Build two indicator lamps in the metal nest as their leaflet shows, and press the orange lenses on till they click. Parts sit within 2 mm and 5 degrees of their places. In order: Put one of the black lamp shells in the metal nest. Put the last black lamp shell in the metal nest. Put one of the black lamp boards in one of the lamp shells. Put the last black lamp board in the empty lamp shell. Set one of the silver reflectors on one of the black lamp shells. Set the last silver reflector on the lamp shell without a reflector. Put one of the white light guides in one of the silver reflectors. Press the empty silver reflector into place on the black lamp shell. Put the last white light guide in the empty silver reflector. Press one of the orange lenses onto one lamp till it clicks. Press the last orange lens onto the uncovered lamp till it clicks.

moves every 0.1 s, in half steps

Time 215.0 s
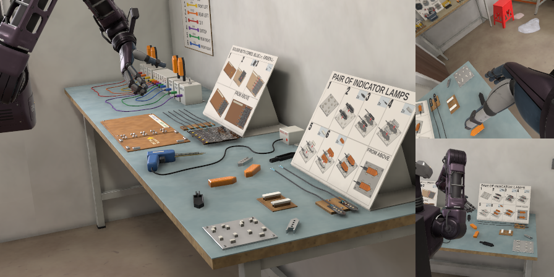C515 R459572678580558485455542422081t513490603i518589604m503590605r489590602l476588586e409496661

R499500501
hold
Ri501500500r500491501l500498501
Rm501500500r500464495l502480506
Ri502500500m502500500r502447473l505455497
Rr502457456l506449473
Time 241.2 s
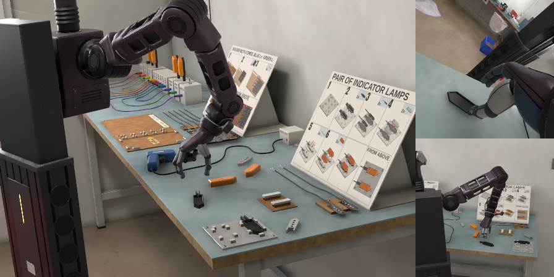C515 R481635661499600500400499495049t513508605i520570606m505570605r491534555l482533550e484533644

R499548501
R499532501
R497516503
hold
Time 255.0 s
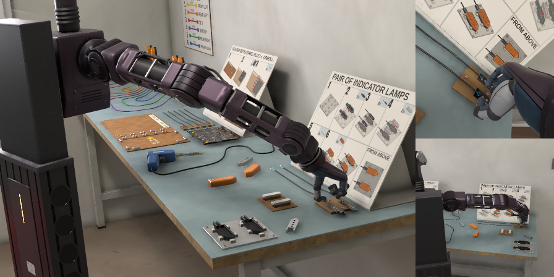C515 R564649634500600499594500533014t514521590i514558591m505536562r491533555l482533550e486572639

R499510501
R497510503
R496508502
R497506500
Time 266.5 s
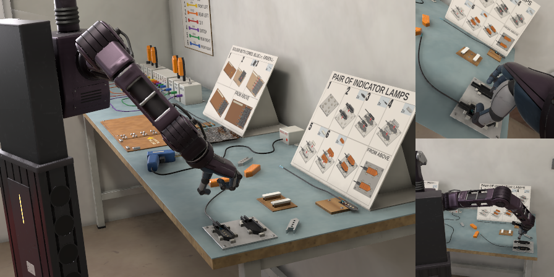C515 R497628614494598519594499534028t513511590i513567591m505537562r492534555l482533550e436539618

R512420583460502467500
R518448597458502463500
R530474610459502458500
R540488614469502459500
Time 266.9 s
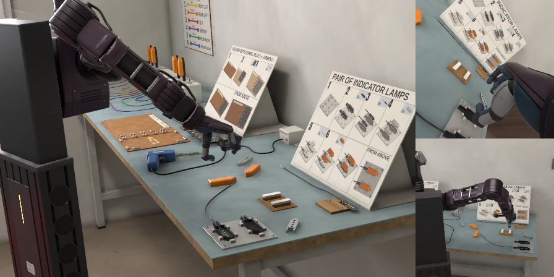C515 R502615633521597488592485535028t513511590i513567591m505537562r492534555l482533550e424531621

R547496606481500464500e530564476
R547498588490500475500e553556480
R545500573501500484500e557546487
R537500555505498491500
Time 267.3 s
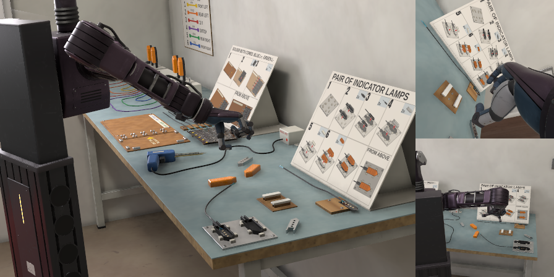C515 R513614653539590480588469536028t513511590i513567591m505537562r492534555l482533550e434543617

R528500541505498494500
R520498526
hold
R502500504
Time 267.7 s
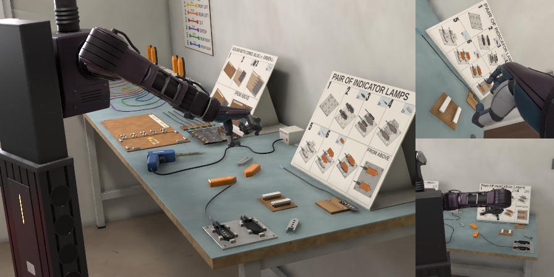C515 R518614658542589483587466536028t513511590i513567591m505537562r492534555l482533550e440546617

hold
hold
B498498500
B491492500
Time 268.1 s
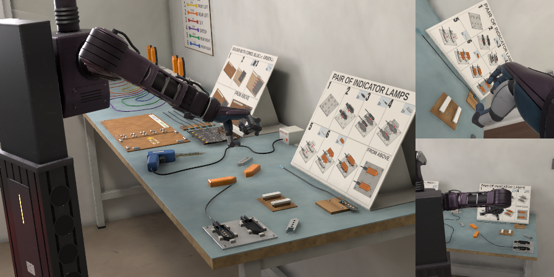C515 R517614658542589483587466536028t513511590i513567591m505537562r492534555l482533550e440546616

B481483501
B471475502
B464469502
B458463502
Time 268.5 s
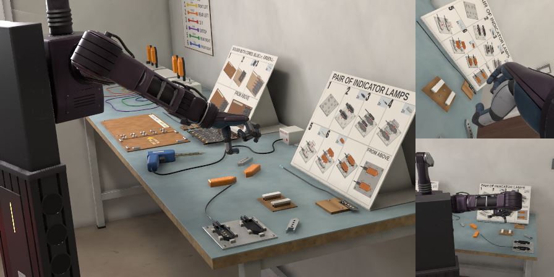C515 R516615641542589483587466537028t513511590i513567591m505537562r492534555l482533550e438546601

B455460502
B454459502
B455460502
B458463502
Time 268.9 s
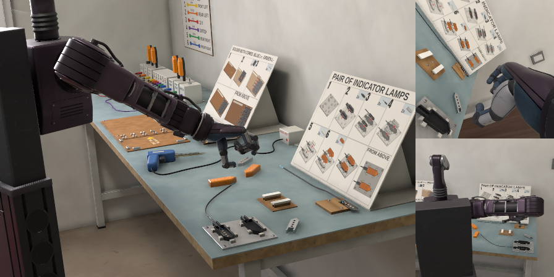C515 R513614617542589484587466537028t513511590i513567591m505537562r492534555l482533550e436546575

B463468501
B470474501
B479482501
B489490501
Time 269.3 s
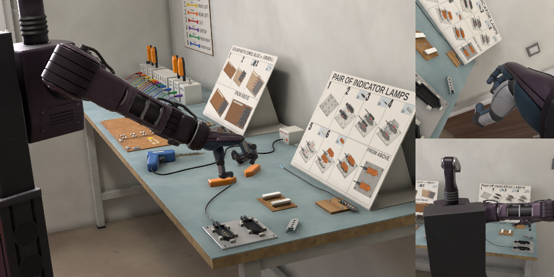C515 R511614599542589484586466537028t513511590i513567591m505537562r492534555l482533550e435546558

hold
hold
hold
hold
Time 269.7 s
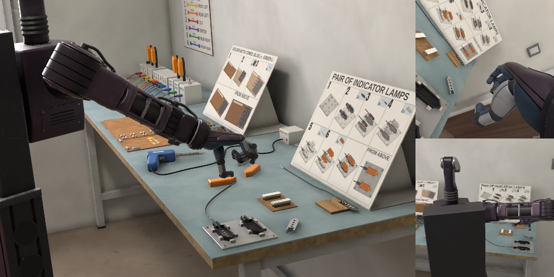C515 R511614600542589483586466538028t513511590i513567591m505537562r492534555l482533550e435546557

hold
hold
hold
hold
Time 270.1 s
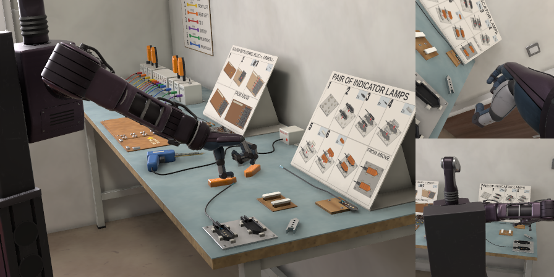C515 R511614600542589484586466538028t513511590i513567591m505537562r492534555l482533550e434546557

R515502510503500508500
R534506522508500518500
R559514536510500525500
R578518548514500526500
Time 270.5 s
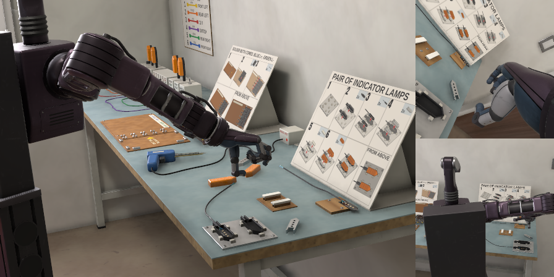C515 R518616604531594488590475536028t513511590i513567591m505537562r492534555l482533550e446543560

R591520560514500520500
R599522567512500511500
R602524572509500502500
R603526571504500498500
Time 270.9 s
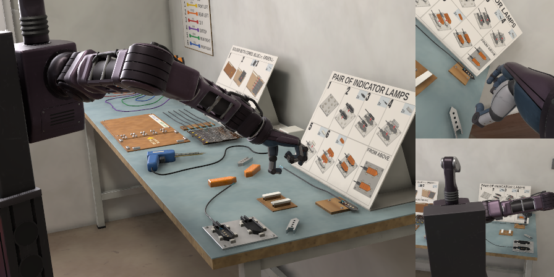C515 R542622620521598498592481534028t513511590i513567591m505537562r492534555l482533550e467550569

R600530568503500500500
R599534567503500503500
R594544560501500511500
R582552552501500520500
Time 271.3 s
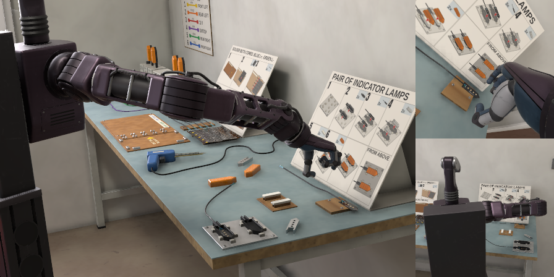C515 R562632633513599500593488534028t513511590i513567591m505537562r492534555l482533550e483568583

R563556540500500521500
R541556526498500520500
R519546514498500511500
R506534505497500503500
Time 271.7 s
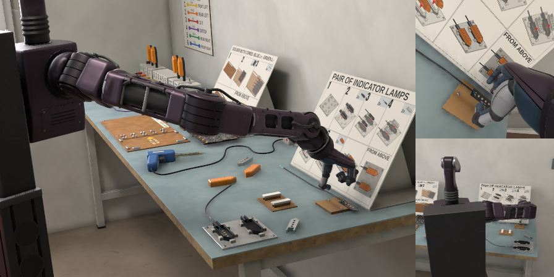C515 R570642639500600501594500534028t513511590i513567591m505537562r492534555l482533550e491580599

R500516500
R499504499
hold
R497498500500500500500
